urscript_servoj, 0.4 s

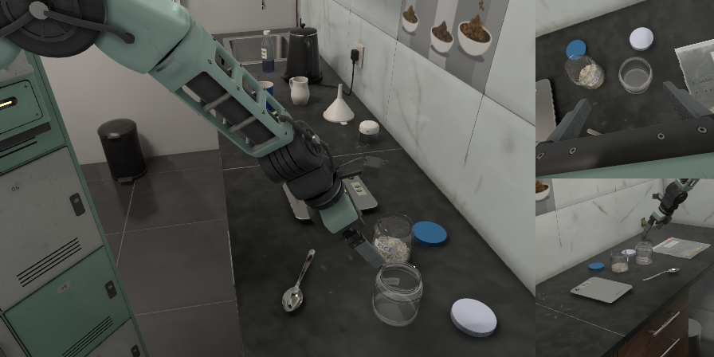R joints -43 64 9 78 -74 9 73, 709 421 183, 42 41 -81, 68 -73 -2, 110. Torso joints 898. Camera 895 -84 659, -51 65 -56, 81 59 -4
servoj([-0.7544, 1.1105, 0.1591, 1.3653, -1.2927, 0.1522, 1.2766])
rq_move(0)
set_torso([0.898])

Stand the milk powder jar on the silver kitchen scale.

servoj([-0.7089, 1.3061, 0.1782, 1.1408, -1.3072, 0.1158, 1.1625])
